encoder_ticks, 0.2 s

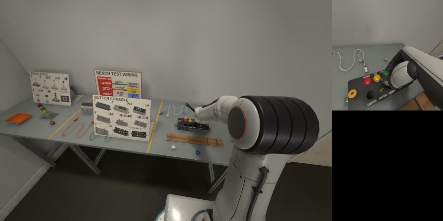R joints -5 16 121 -91 17 130, 687 29 925, 28 25 -93, 74 -67 4, 11, tips 23 46 176, 21 92 179, 10 64 89, -15 61 80, -31 59 72. Torso joints 503. Base. Head 8 41. Camera 25 168 1578, 75 11 -66, 14 -99 0
1993,2225,3423,1017,2242,3527,11,23,46,176,21,92,179,10,64,89,-15,61,80,-31,59,72,503,0,0,2048,2140,2514

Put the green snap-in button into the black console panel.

1990,2225,3425,1011,2246,3531,15,23,42,176,21,93,178,10,64,90,-15,62,79,-31,59,73,503,0,0,2048,2138,2514
